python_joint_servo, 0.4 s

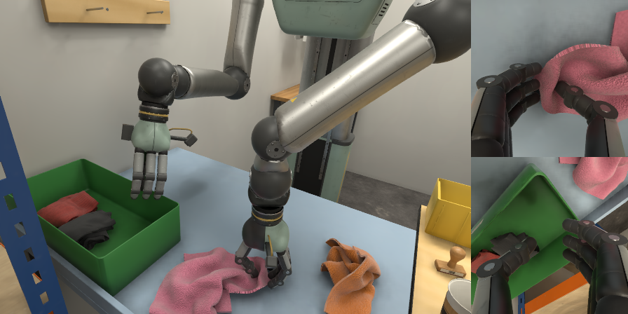R joints 10 -2 -3 96 -19 -89 -33, 580 -166 164, 29 5 -95, 55 81 21, 34, tips 0 -26 145, 23 25 146, 0 25 147, -23 25 147. L joints 68 10 -119 63 -53 -6 -93, 508 97 19, -1 3 -100, 50 -87 -3, 19, tips 0 16 142, 23 -19 145, 0 -20 145, -23 -19 145. Torso joints 940. Base. Camera 922 271 506, -76 -48 -44, -55 83 5
right.servo_j([0.172, -0.040, -0.047, 1.682, -0.333, -1.549, -0.568])
right.gripper.move(0.034)
right.move_thumb(0.000, -0.026, 0.145)
right.move_index(0.023, 0.025, 0.146)
right.move_middle(0.000, 0.025, 0.147)
right.move_ring(-0.023, 0.025, 0.147)
left.servo_j([1.182, 0.174, -2.083, 1.102, -0.922, -0.112, -1.625])
left.gripper.move(0.019)
left.move_thumb(0.000, 0.016, 0.142)
left.move_index(0.023, -0.019, 0.145)
left.move_middle(0.000, -0.020, 0.145)
left.move_ring(-0.023, -0.019, 0.145)
torso.move(0.940)
base.move(0.000, 0.000, 0.000)

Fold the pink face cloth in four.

right.move_middle(0.000, 0.024, 0.147)
right.move_ring(-0.023, 0.024, 0.147)
left.servo_j([1.176, 0.172, -2.087, 1.095, -0.920, -0.112, -1.627])
left.gripper.move(0.005)
left.move_thumb(0.000, 0.010, 0.141)
left.move_index(0.023, -0.013, 0.145)
left.move_middle(0.000, -0.014, 0.145)
left.move_ring(-0.023, -0.014, 0.145)
